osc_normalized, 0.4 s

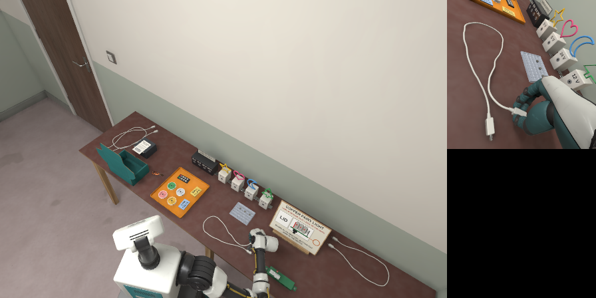R 378 -391 44, -4 5 -100, 86 50 0, 8, tips 14 34 124, 24 56 126, 7 57 124, -10 42 56, -22 42 51. Base. Camera -302 -286 1617, 65 10 -76, 20 -98 4

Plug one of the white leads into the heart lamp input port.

[0.015, 0.027, -0.005, 0.007, 0.002, 0.738, 1.00, 0.000, 0.000, 0.000, 0.000, 0.000, 0.000, 0.000, 0.000, 0.000, 0.000, 0.000, 0.000, 0.000, 0.000, 0.000, 0.000, 0.000, 0.000]
